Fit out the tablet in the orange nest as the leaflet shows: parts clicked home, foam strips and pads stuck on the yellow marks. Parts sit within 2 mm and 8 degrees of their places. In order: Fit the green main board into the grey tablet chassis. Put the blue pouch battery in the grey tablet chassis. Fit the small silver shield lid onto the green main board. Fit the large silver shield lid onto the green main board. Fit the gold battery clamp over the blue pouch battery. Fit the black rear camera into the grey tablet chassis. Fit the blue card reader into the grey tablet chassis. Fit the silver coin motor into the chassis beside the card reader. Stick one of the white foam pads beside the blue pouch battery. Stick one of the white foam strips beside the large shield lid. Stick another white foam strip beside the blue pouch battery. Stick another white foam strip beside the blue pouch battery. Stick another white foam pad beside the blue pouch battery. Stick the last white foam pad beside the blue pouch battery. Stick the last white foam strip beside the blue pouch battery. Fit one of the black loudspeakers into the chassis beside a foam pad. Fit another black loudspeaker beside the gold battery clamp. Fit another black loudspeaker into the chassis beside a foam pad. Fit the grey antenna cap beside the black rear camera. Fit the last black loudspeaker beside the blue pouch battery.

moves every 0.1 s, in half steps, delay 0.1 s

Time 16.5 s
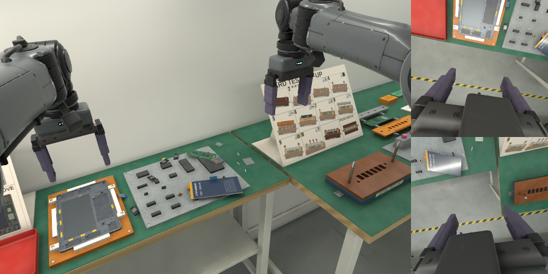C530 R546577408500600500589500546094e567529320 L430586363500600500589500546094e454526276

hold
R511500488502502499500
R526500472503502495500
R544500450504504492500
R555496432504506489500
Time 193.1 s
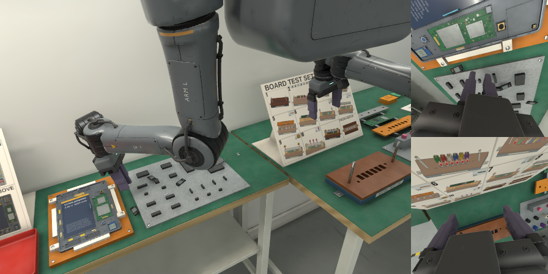C530 R598610469518598510589479542094e630566384 L433640417524597499503500600018e494576370

L598500564502534509500
L598500564504534507500
L597502565504532507500
L597502565504532507500
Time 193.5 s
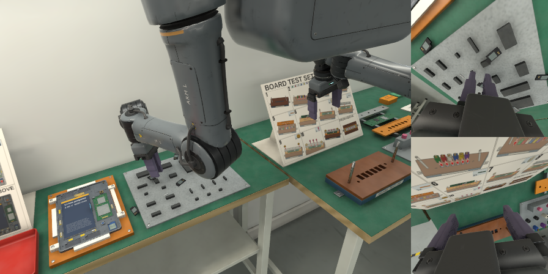C530 R598610469518598510589479542094e630566384 L455640431516599495529500596018e498577364

L597500565505534506500
L595500566505534506500
L596500568506534508500
L595500566506534508500
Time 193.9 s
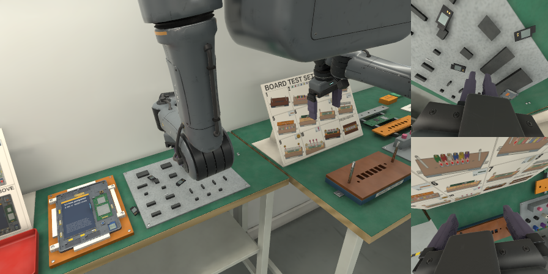C530 R598610469518598510589479542094e630566384 L476640446509599494552500585018e494577364

L595500566505534506500
L596502568507534505500e483488567
L598506569507532505500
L595514566505522503500
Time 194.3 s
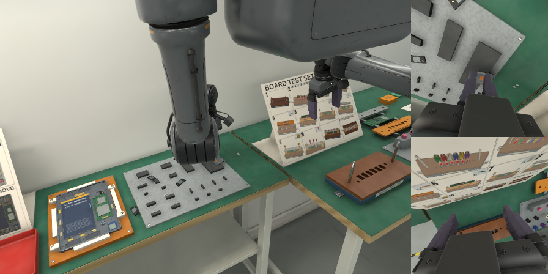C530 R598610469518598510589479542094e630566384 L501641462501600498575500566018e489574379

L590520560504512502500
L556514539
L519504516
hold
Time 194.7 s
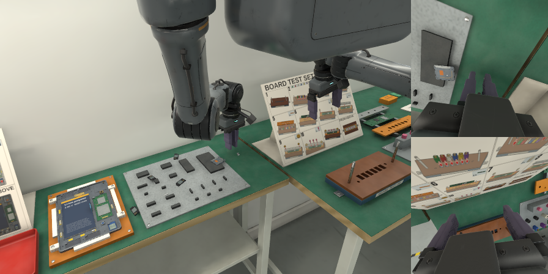C530 R598610470518598510589479542094e630565384 L516644473499600500580501560018e490571389

hold
hold
hold
L498500501e491496511
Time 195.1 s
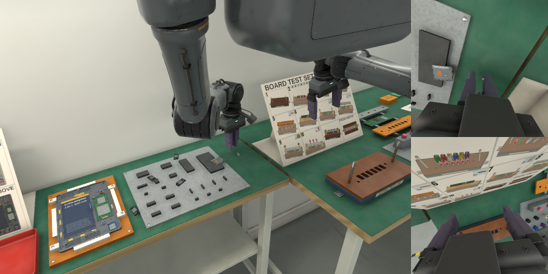C530 R598610469518598510589480542094e630566384 L516644473500600500580500560018e491571390

Le482490523
Le479486528
Le479484531
Le477482535
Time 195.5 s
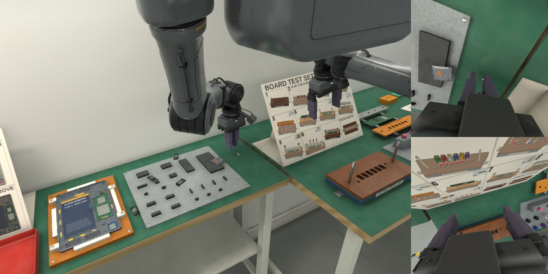C530 R598610469518598510589480542094e630565384 L516644473500600500580500560018e487569393

L500500500e476478536
Le475476539
Le475472542
Le475470542
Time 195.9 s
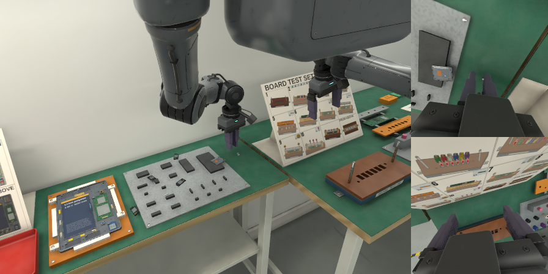C530 R598610469518598510589480542094e630566384 L516644473500600500580500560018e482564401

Le475466542
Le477464541
Le480464538
Le488474526
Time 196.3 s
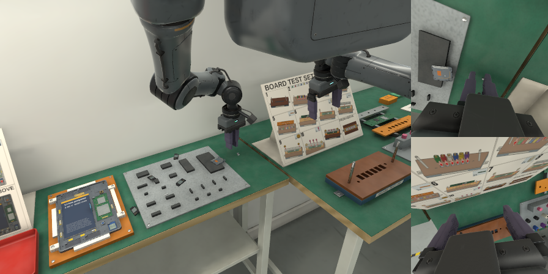C530 R598610469518598510589480542094e630566384 L516644473500600500580500560018e475555412

hold
L502500499
hold
hold
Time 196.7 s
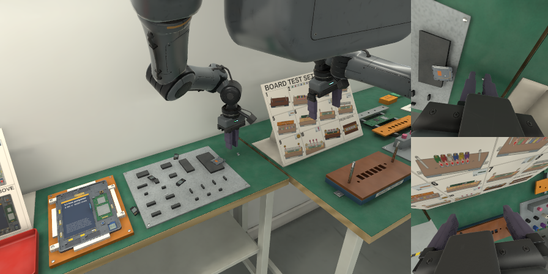C530 R598610469518598510589480542094e630566384 L516644473500600500580500560018e475554413

L517506511
L531512521
L525508518
hold
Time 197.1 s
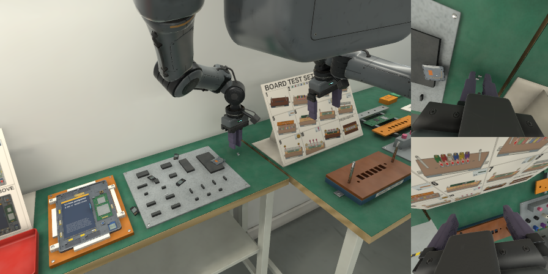C530 R598610469518598510589479542094e630566384 L521645476500600500580500560018e479553416

hold
hold
L502516499502504499500
L500530497502506499500
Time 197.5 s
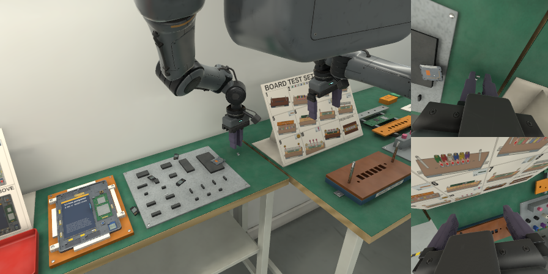C530 R598610469518598510589480542094e630566384 L521646476500600500580500560018e481552416

L497530497
L500522500
L501516502500500500500
L501512502
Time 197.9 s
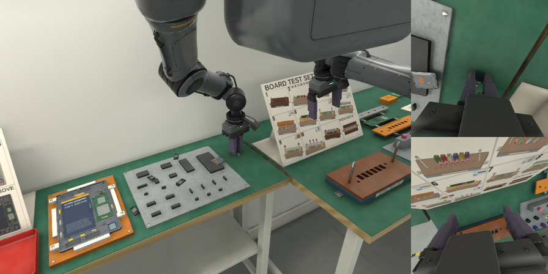C530 R598610469518598510589480542094e630566384 L520652475500600500582500558018e482553416

L500506500
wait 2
L500500500
L500496500
hold
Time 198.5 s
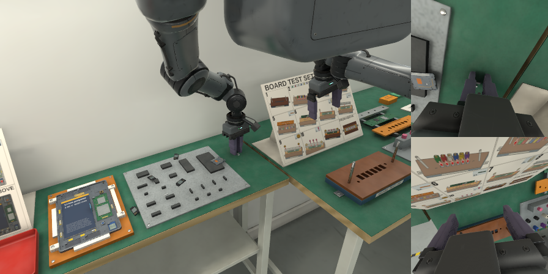C530 R598610469518598510589480542094e630566384 L521652475500600500582500558018e483553416

L498500501
L500502500
hold
hold
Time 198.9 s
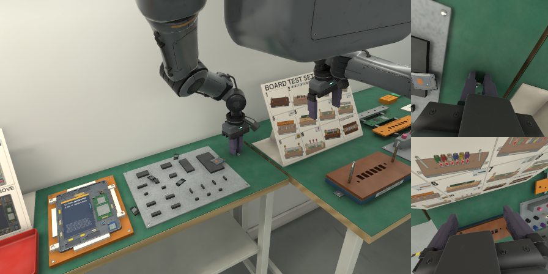C530 R598610469518598510589480542094e630566384 L521652475500600500582500558018e483553416

hold
L500500500500500500490
hold
hold
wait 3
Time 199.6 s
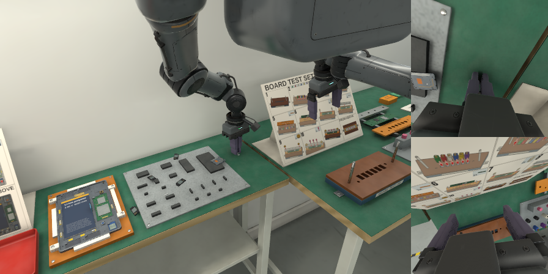C530 R598610469518598510589480542094e630566384 L521652475500600500582500558008e483553416

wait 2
L500492500
L500482500
L498472501
L498468501
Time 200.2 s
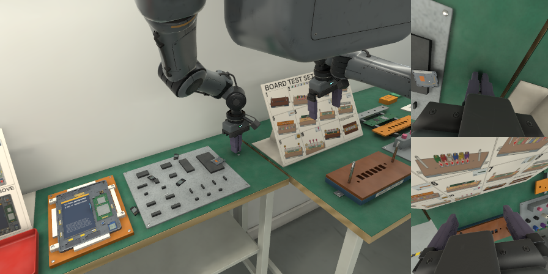C530 R598610469518598510589480542094e630566384 L521650475500600500582499558008e482553416

L498478501
hold
hold
hold
L480488483e468504490
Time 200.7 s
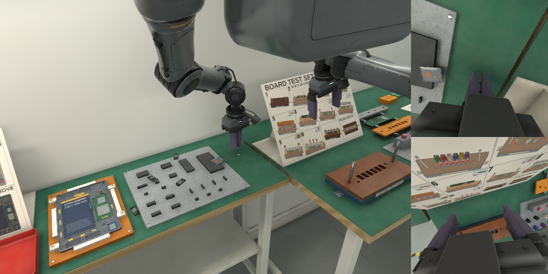C530 R598610469518598510589480542094e630566384 L520646476500600500582499558008e480553415

L458478462501502502500
L427480441504504505500
L412486427505504503500
L405494418505504503500
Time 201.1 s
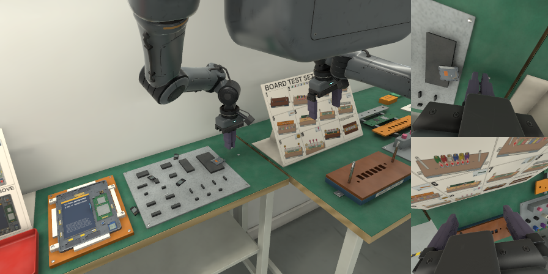C530 R598610469518598510589480542094e629566384 L512642469499600502582500557008e468556409

L402500418505504503500
L403502419505502503500e405498412
L406502420504502505500e410486411
L406500420504504505500
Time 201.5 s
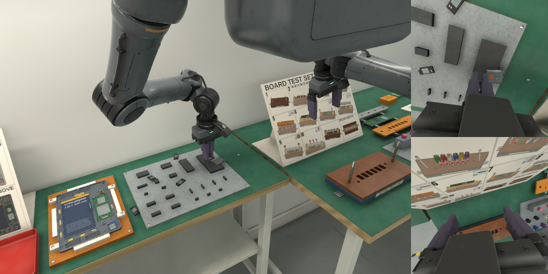C530 R598610469518598510589480542094e629566384 L491641451497600507584499555008e446559390

L405500418505504503500
L403502419505504503500
L405502421505504503500
L406500422505504503500e437440404
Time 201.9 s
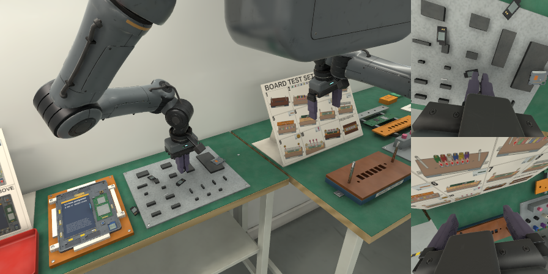C530 R598610469518598510589480542094e629566384 L470641433494599511585500552008e429553368

L406500420505504503500e443430407
L405500421507504502500
L407500421507504502500
L406500422505504503500
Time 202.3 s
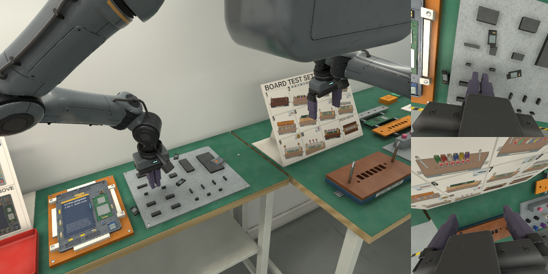C530 R598610469518598510589480542094e629566384 L449641415492598516587499549008e417538347

L406500422507504505500
L405502421508502504500
L406504420507502502500
L407512421504504502500
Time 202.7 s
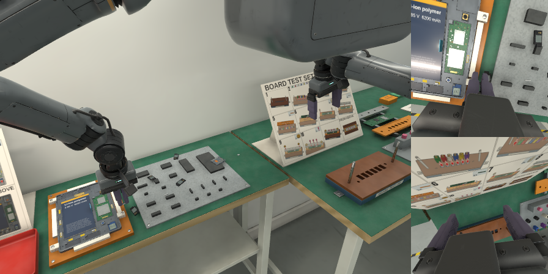C530 R598610469518598510589480542094e629566384 L428642398490597521588499547008e412522331

L411520426
L430520442503500500500
L454516461
L480512480
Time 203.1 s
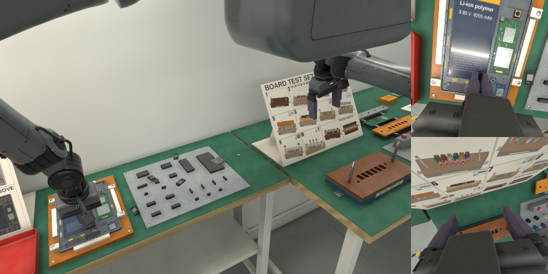C530 R598610469518598510589480542094e630566384 L409645382489597523589499546008e412514325

L493504495
L499500498498500501500
hold
hold
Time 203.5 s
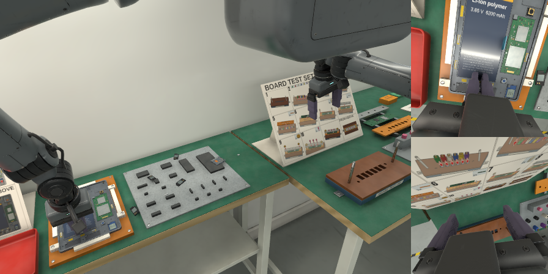C530 R598610469518598510589480542094e630566384 L406646380489597523589499546008e412514324

L502504499
L502508499
L502508499
L502506499500500500507
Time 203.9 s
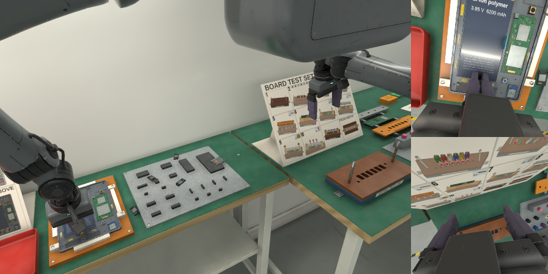C530 R598610469518598510589480542094e630566384 L406647379489597523589500546008e412514324

hold
hold
L500502500
L500500500
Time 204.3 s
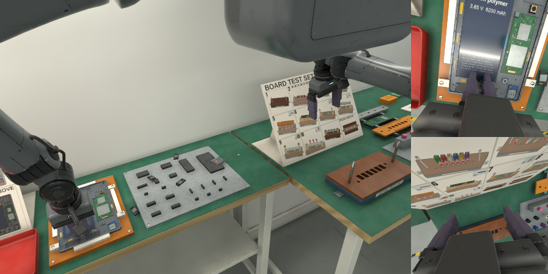C530 R598610469518598510589480542094e630566384 L407648380489597523589500546015e412515324

L500494500
L500488500499500498500
L498490501492500496500
L497496503486500493500
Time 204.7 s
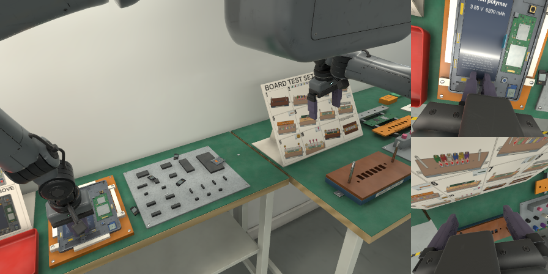C530 R598610469518598510589480542094e630566384 L407646379489597523589499546015e412514324

L498500504482500491500
L500502503482500491500
L498504501
L498504501496500498500
